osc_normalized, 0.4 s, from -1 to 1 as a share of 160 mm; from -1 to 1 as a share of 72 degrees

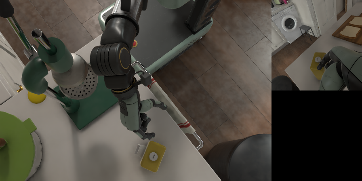R 467 520 1080, -51 49 -70, 83 48 -28, 45, tips 15 6 124, 15 88 125, 7 44 74, -10 40 66. Camera 549 543 1835, -11 -16 -98, -80 61 -1

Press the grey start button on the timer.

[-0.082, -0.247, -0.024, 0.027, -0.042, 0.005, 0.06, 0.000, 0.000, 0.000, 0.000, 0.000, 0.000, 0.000, 0.000, 0.000, 0.000, 0.000, 0.000]
